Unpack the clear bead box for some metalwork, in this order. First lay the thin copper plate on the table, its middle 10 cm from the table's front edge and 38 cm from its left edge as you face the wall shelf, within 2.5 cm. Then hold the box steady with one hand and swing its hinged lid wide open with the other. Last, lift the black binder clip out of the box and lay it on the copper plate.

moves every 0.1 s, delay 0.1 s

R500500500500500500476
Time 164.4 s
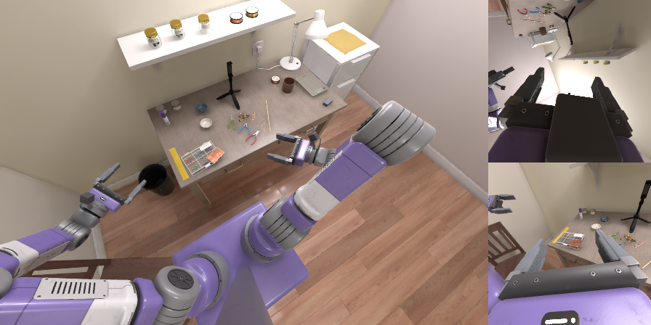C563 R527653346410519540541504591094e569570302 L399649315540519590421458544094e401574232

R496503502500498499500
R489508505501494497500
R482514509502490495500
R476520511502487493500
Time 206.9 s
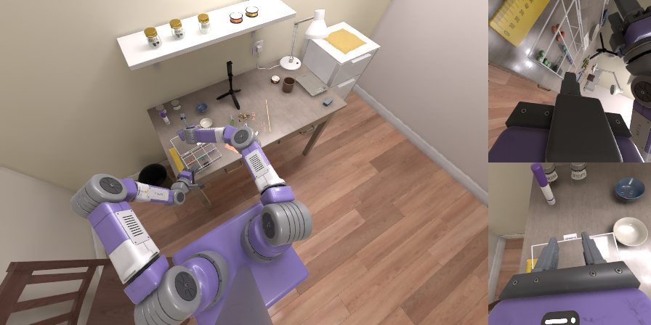C563 R414713408457567561581499558045e504645346 L437714352521547586511412545000e401618284

R531503457494500496500 L491476461500500500540
R531503456494500496500 L491477463500500500540e487477473
R531504456493500495500 L493481471501501500538
R531504457493500495500 L494487479
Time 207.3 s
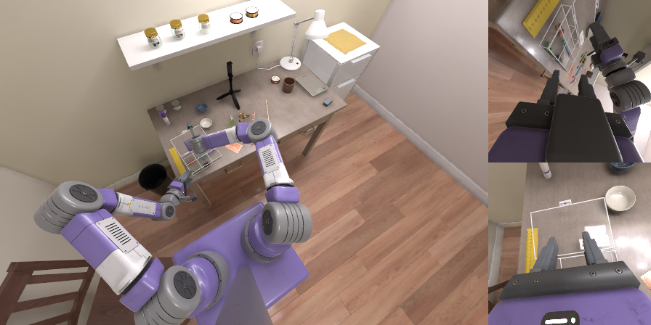C563 R428714389460573555581500558048e519639350 L433703335521547586511412546046e396606273

R530509459494500496500 L497494489500500500500
R527515462495500496500
R521517471496500497500e513508500
R514515480497500498500e508511499
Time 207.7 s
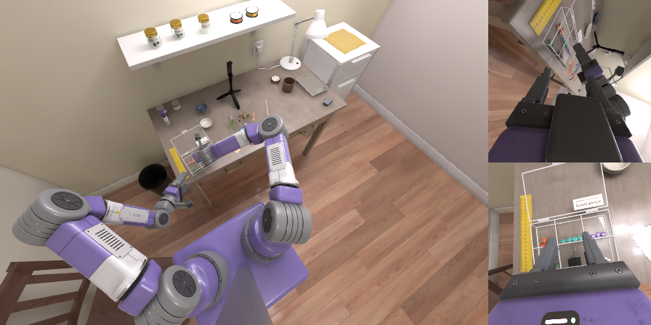C563 R440717372465580549581500559048e527636351 L431700329521546586512411545070e394602269

R507510489
hold
hold
hold
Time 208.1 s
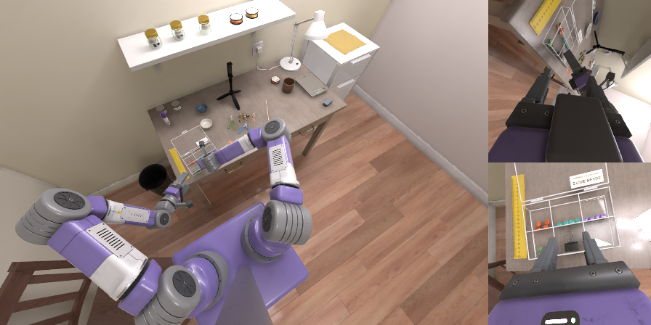C563 R445722366466582547581500558048e530640351 L431701329521547586512411545070e394604269

hold
hold
R498501502500500500497
R497502504500501500496
R496503505
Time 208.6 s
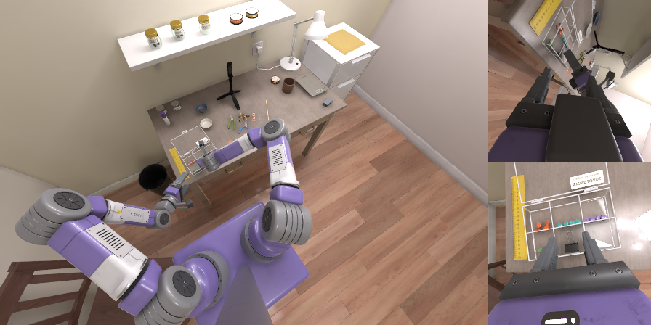C563 R444722367466582547581500558048e530640351 L431701329521546586512411545070e394603269

R496502505
R496502505500500500497
R496504505500501500500
R498511504500501500497
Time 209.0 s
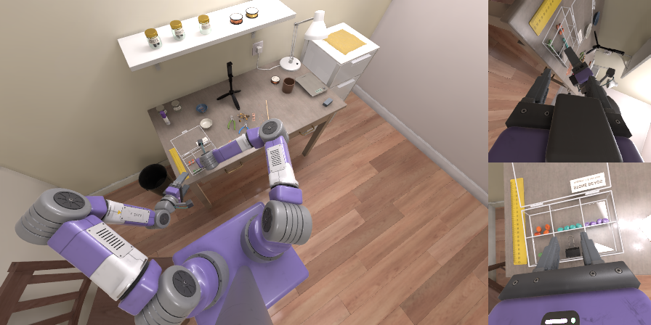C563 R442723369467582547582500558041e528641351 L431701329521546586512411545070e394603269

R499517502
R499518501500500500497
R500514500
R500508500500500500497
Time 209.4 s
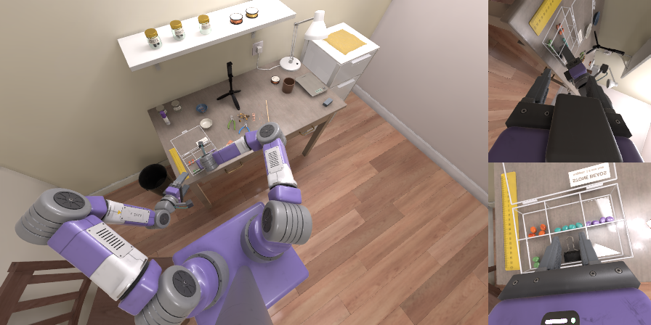C563 R442730370467582547582500557035e526645350 L431701329521546586512411545070e394603269

hold
R501504500500500499497
hold
R501503500500500499497
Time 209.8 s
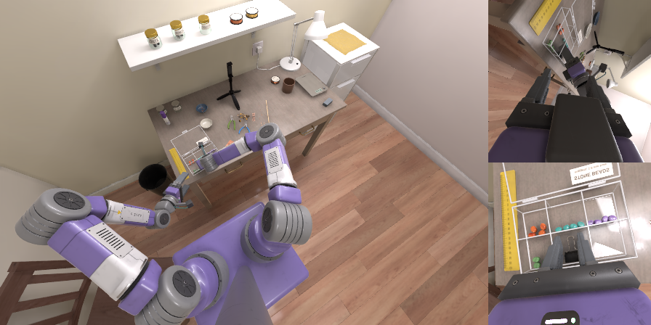C563 R441731370467582547582500557029e526646350 L431701329521546586512411545070e394604269

hold
hold
hold
hold
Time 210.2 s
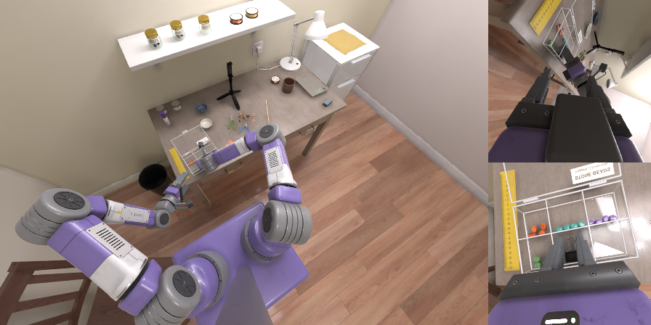C563 R441730370467582547582500557026e526646350 L431701329521546586512411545070e394604269

hold
hold
hold
hold
